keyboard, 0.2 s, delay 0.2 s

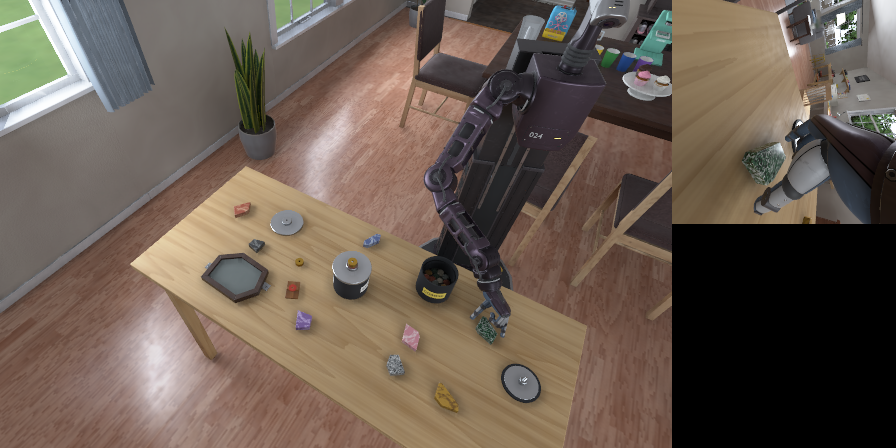R 462 1018 496, -32 85 -42, 80 0 -60, 54, tips 13 -6 104, 13 85 105, 5 37 63, -8 34 55, -18 32 50. Base. Camera 1049, 2 76 65, 100 -2 0

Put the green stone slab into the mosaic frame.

> f4 x1
